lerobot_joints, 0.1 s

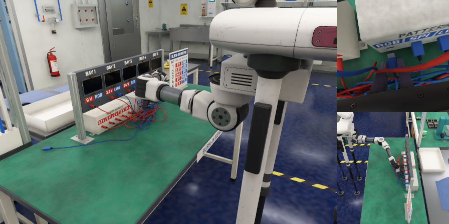R joints 4 92 101 67 -66 -72 -79, 862 -385 47, 50 -1 -86, 2 -100 2, 19. Torso joints 606. Base. Camera 31 695 587, 48 -78 -39, -85 -52 -1
{"j1.pos": 3.8, "j2.pos": 92.0, "j3.pos": 100.5, "j4.pos": 67.2, "j5.pos": -66.3, "j6.pos": -71.8, "j7.pos": -78.8, "grip.pos": 17, "t1.pos": 606.1, "forward.pos": 0.0, "left.pos": 0.0, "turn_left.pos": 0.0}

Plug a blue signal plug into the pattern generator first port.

{"j1.pos": 3.8, "j2.pos": 91.9, "j3.pos": 100.6, "j4.pos": 67.2, "j5.pos": -66.3, "j6.pos": -71.8, "j7.pos": -78.8, "grip.pos": 8, "t1.pos": 606.0, "forward.pos": 0.0, "left.pos": -0.2, "turn_left.pos": 0.0}
